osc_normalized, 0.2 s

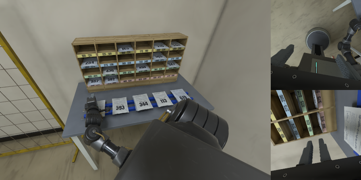R 637 -376 898, 77 -63 -6, -5 4 -100, 17. L 300 119 1289, 0 0 -100, 0 -100 0, 110. Base. Head -57 39. Camera 97 -72 1401, 43 -65 -63, -83 -55 0

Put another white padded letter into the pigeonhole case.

[-0.237, 0.185, -0.001, -0.026, -0.029, 0.041, 0.69, 0.000, 0.000, 0.000, 0.000, 0.000, 0.000, -1.00, 0.000, 0.000, 0.000, 0.000, 0.000]
